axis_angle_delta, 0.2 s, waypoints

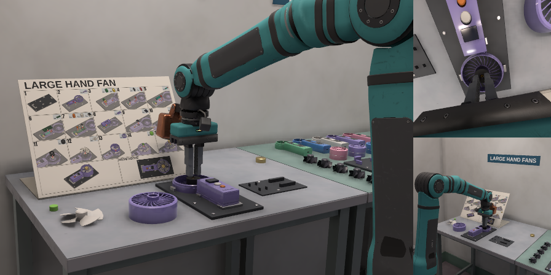R 594 279 51, 0 0 -100, -39 92 0, 12. Camera -556 429 373, 97 -15 -20, -15 -99 2

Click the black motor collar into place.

position: 0.0 0.0 -0.9
